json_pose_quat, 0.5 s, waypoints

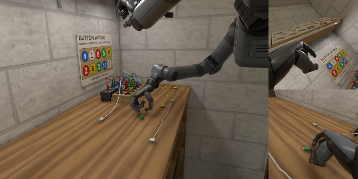R 487 72 884, -25 39 -88, 92 39 -9, 9, tips 17 29 107, 26 64 109, 6 44 75, -13 40 67. L 539 125 1293, 71 -41 -57, -49 29 -82, 12, tips 17 -27 123, 25 -66 125, 6 -43 74, -13 -40 66. Base. Camera 152 840 1226, 42 -87 -27, -90 -43 -2
{"right": {"position": [0.487, 0.072, 0.884], "rotation": [0.221, -0.544, -0.804, -0.094], "gripper": 0.009, "thumb": [0.017, 0.029, 0.107], "index": [0.026, 0.064, 0.109], "middle": [0.006, 0.044, 0.075], "ring": [-0.013, 0.040, 0.067]}, "left": {"position": [0.539, 0.125, 1.293], "rotation": [0.234, -0.442, 0.768, -0.401], "gripper": 0.012, "thumb": [0.017, -0.027, 0.123], "index": [0.025, -0.066, 0.125], "middle": [0.006, -0.043, 0.074], "ring": [-0.013, -0.040, 0.066]}, "base": [0.000, 0.000, 0.000]}

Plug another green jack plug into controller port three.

{"right": {"position": [0.484, 0.092, 0.861], "rotation": [0.224, -0.534, -0.811, -0.087], "gripper": 0.008, "thumb": [0.017, 0.028, 0.107], "ring": [-0.013, 0.040, 0.066]}, "left": {"thumb": [0.015, -0.026, 0.123], "middle": [0.006, -0.043, 0.075]}}
